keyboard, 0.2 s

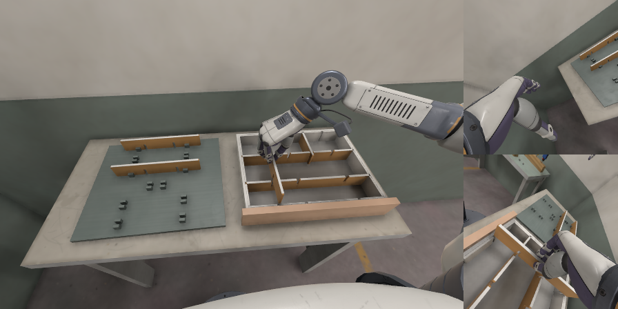R 111 425 348, -2 100 1, -97 -2 -23, 2, tips 15 36 124, 21 53 126, 4 51 125, -13 48 122, -28 49 109. L -556 203 139, 0 100 0, 19 0 -98, 96, tips 15 12 123, 21 -106 124, 4 -106 125, -13 -107 122, -28 -104 102. Base. Head -11 50. Camera 1352, 0 76 65, 100 0 0

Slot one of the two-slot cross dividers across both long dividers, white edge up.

R> f4 x2
